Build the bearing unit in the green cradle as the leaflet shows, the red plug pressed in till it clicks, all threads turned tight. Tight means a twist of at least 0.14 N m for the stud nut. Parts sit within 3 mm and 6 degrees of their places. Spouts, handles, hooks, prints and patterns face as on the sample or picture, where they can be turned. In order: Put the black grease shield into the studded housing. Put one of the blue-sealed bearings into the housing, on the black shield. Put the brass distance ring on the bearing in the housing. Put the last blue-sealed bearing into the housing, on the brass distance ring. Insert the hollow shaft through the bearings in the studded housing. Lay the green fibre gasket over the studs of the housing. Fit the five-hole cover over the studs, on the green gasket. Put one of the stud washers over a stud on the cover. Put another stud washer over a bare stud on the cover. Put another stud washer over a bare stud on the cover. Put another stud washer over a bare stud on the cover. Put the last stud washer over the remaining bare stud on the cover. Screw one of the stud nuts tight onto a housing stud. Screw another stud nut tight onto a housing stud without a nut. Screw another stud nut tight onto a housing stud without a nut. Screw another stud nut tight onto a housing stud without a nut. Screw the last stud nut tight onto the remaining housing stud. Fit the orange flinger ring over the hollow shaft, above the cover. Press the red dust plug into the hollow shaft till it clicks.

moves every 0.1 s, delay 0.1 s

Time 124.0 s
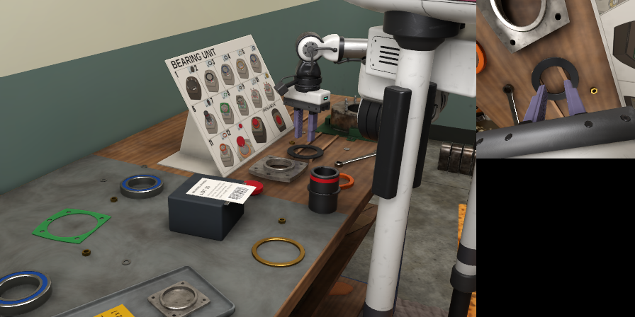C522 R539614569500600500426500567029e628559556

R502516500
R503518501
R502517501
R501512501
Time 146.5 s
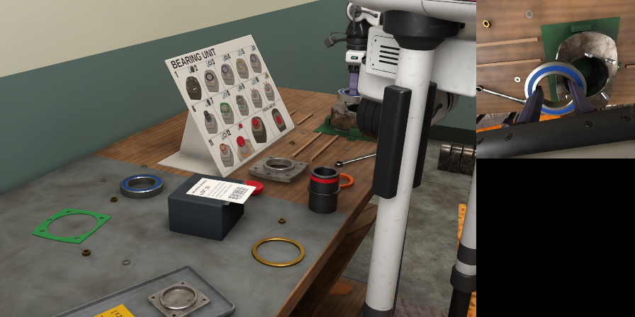C522 R579597610500600500534500594043e638552544

R517507522e496504506
R507505511
hold
hold
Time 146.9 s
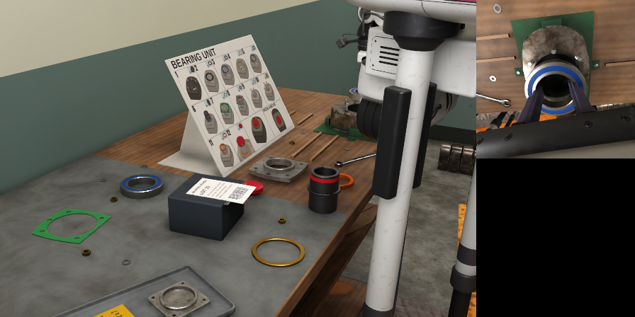C522 R588600620500600500534500594043e637554546

hold
hold
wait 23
R500499500
R500501501
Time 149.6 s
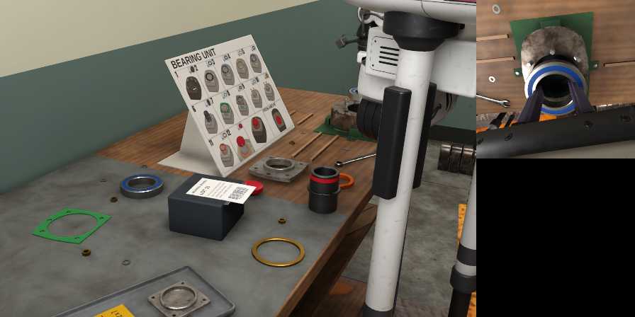C522 R588600621500600500534500594043e637554546

R499504501
R499508500
R499512500
R500514500
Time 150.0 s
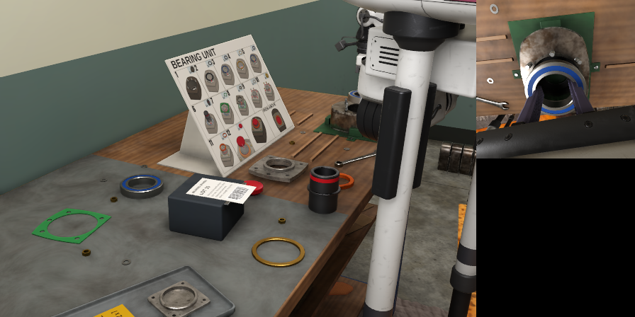C522 R588603621500600500534500594043e637555546

R500514500
R500511499
R501509500
R501510500
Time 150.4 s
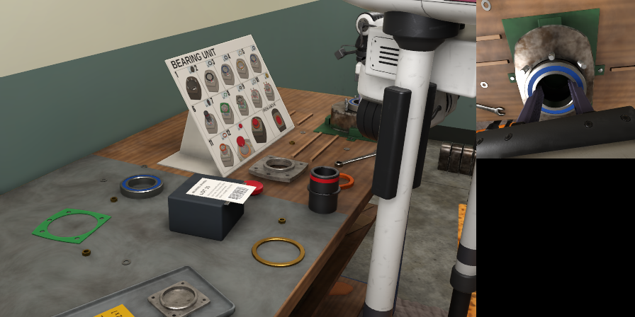C522 R588608621500600500534500594043e638558546

R500514500
R500519500
R500523500
R500525500
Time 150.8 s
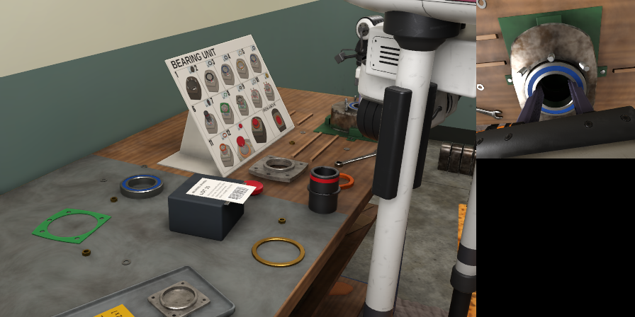C522 R588613621500600500534500594043e638560546

R500524500
R500522500
R500520500
R500519500
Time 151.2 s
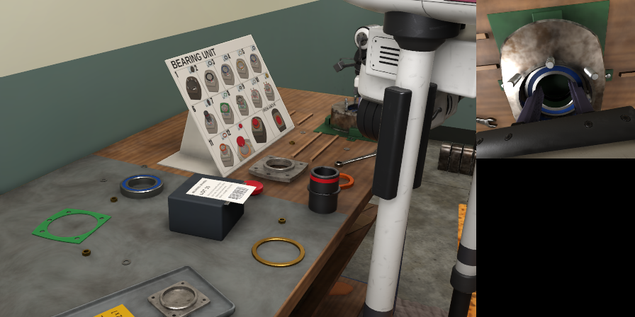C522 R588618621501600501534499594043e639563546

R500518500
hold
R500512500
hold
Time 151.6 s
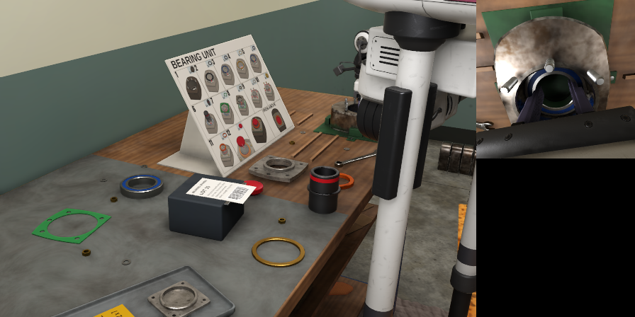C522 R588620621501600501534499594043e639564546

hold
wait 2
R500505500
R500500500499500500490
R500498500499500500490
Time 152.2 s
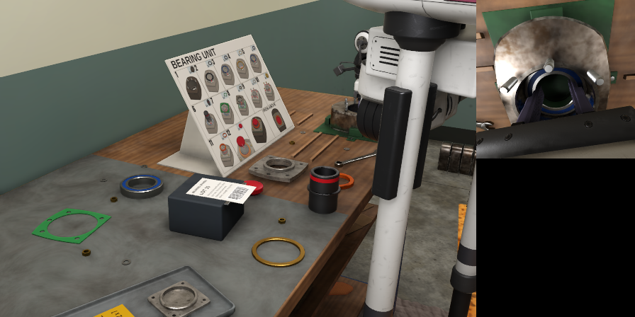C522 R588620621500600500534500594043e639564547

R500498500500500500490
hold
hold
hold
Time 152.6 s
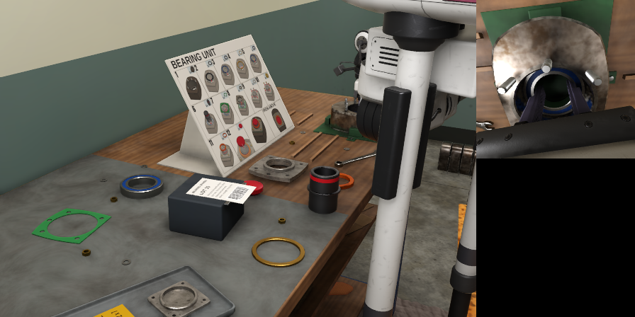C522 R588620622501600500535500594033e639563547

hold
hold
R500491499
R500484500
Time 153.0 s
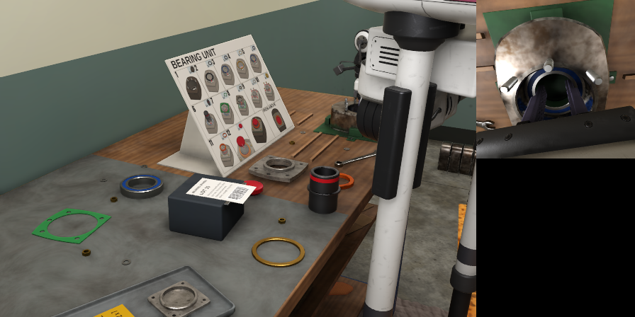C522 R588619621501600500534500594033e639563546

R500471500
R499462500
R499459499
R496463496500500500513
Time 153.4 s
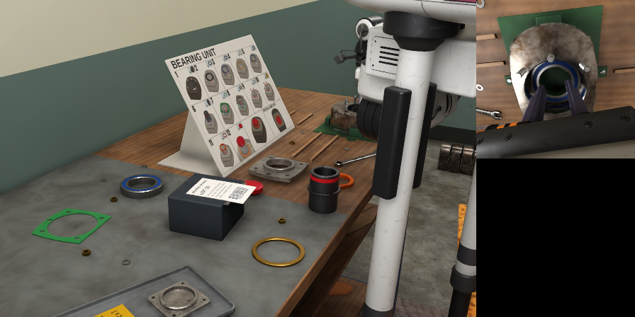C522 R588607621500600500534500594033e637556546

R490471488
R483479480
R475488469499500500500
R469494462
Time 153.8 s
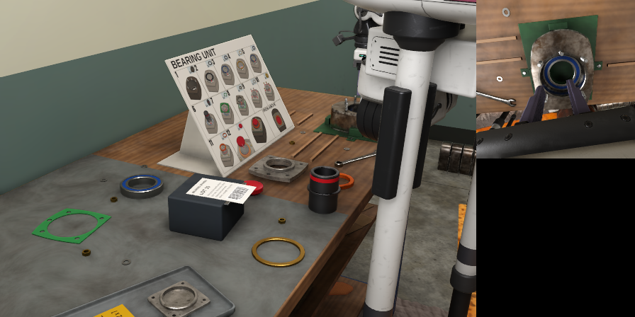C522 R584597617501600500534499594044e637551545

R465499458499501500500
R464500457
R464501457
R464501457
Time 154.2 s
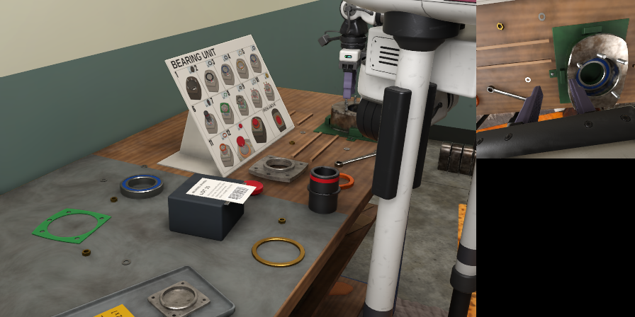C522 R569595599501600500535500594046e638548542

R463501457
R463500456
R464500456499501500500
R464501457
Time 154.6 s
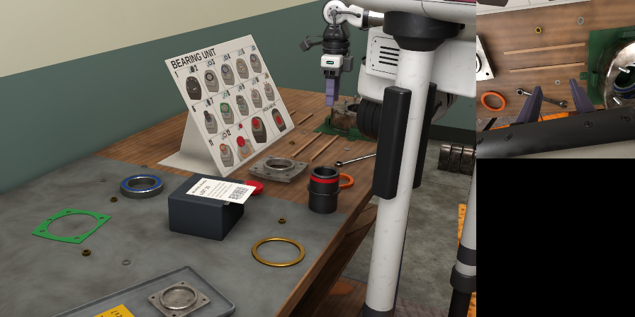C522 R556595584501600500535500594046e636545543

R465503459
R468505462
R476507471
R485508481e491500509
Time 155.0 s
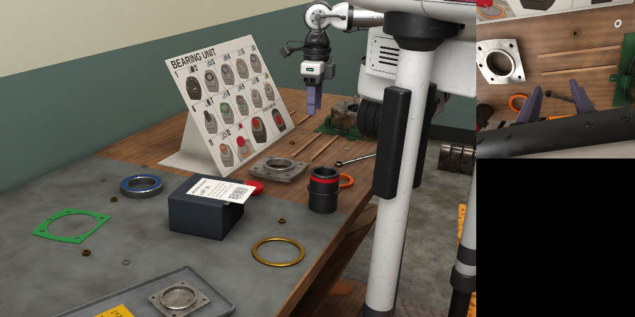C522 R541596565501600500536500593046e629540548

R493505492e496503506
hold
R499500500
hold
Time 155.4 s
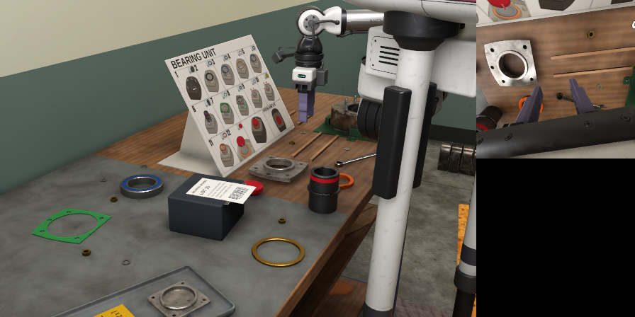C522 R538598562501600500536500593046e627540550

R500500500
B498498497
B490491489
B479481477
B469472466
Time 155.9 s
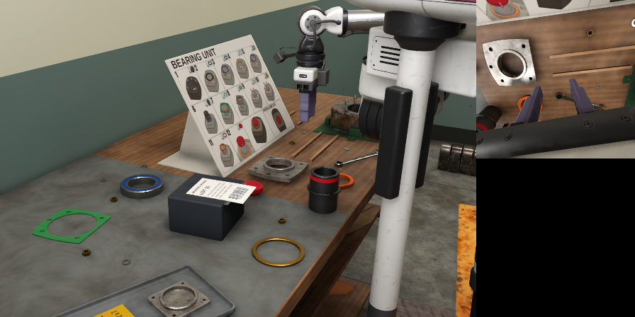C522 R543598563501600499538500593046e635540549

B462467459
B460465456
B461467457
B467471463
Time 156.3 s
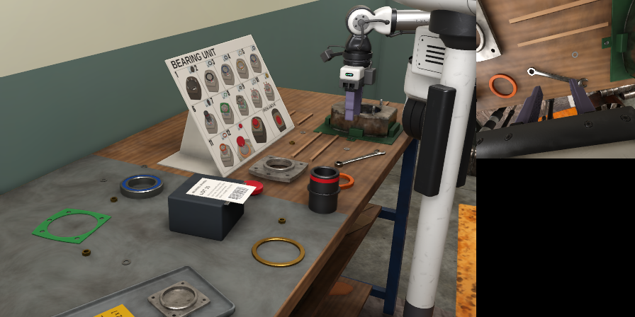C522 R572598566500600499547500588046e660540543

B476479473
B487488485
hold
hold
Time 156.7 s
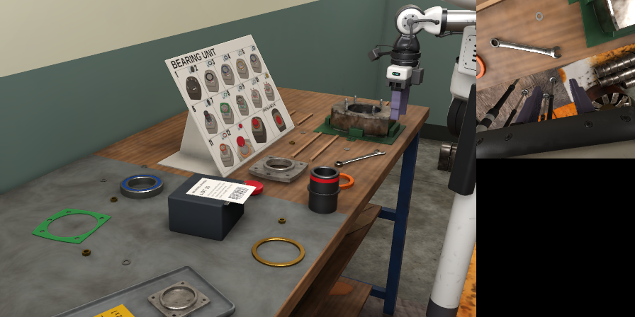C522 R597598565500600499554500584046e682540536

hold
R500500500500501500500
hold
hold
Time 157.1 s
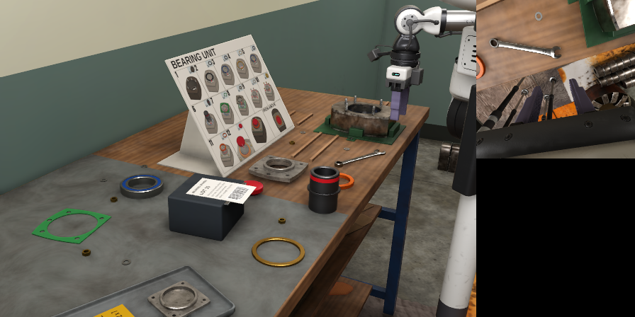C522 R596598566500600499554500584046e681540536

R495500494e499508507
R488500487e496513514
R477500476e488506519
R468500467
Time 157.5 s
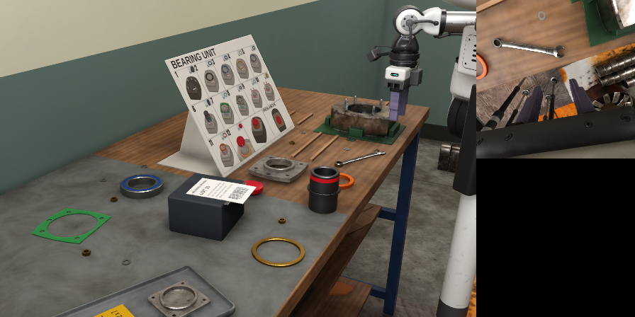C522 R594598563500600499554500584046e681543539

R463500460e472492527
R461500459e465497534
R461501458e458503539
R460500458500501500500e451500539
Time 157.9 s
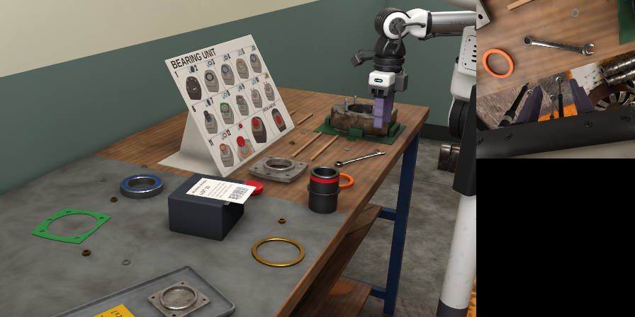C522 R580598549500600500554500584046e670541549

R460500458e444500537
R461500459e439498533
R462500458e435501530
R463500457e429502525
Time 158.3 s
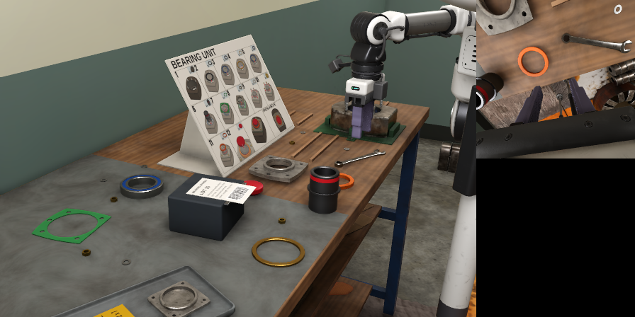C522 R564598532500600500555500583046e648540564

R464500455e424507521
R466500454e424501511
R469500452e424503505
R472500450e425500497
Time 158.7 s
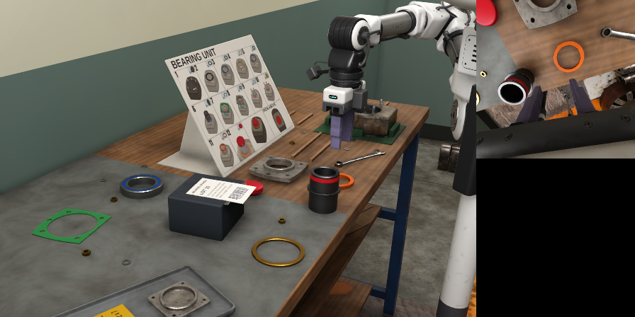C522 R550598514500600500555500583046e619541572

R474500449e424506492
R476501448500501500500e428499484
R476503448e429503479
R476505448e432505474
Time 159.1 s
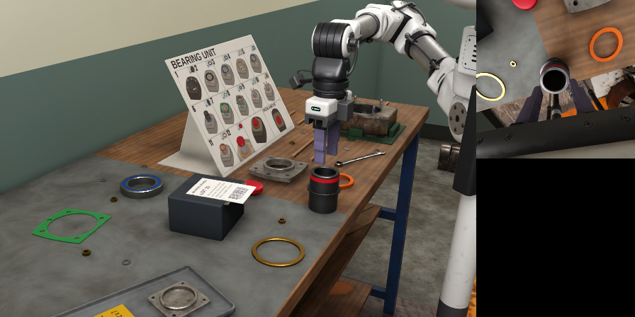C522 R539598493501600500556500583046e588542569

R475510450e438505470
R474515451e445500466
R473520453e451500464
R473524456500500501500e455504463
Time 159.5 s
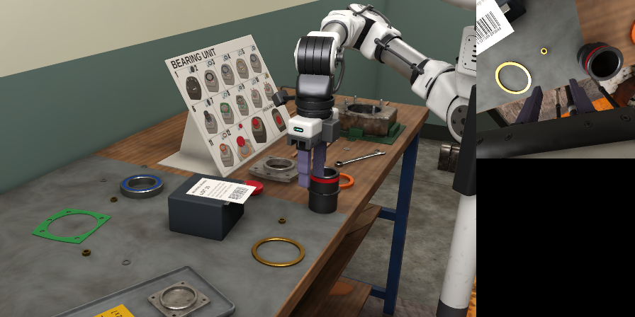C522 R529602473501600500556500583046e563542556

R473527460e460509465
R474527464
R480522473
R486514482499501501500
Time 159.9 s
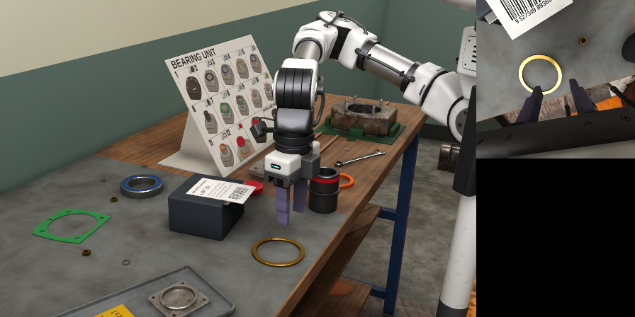C522 R519612456501600500556499583046e546545541

R493507492
hold
hold
hold
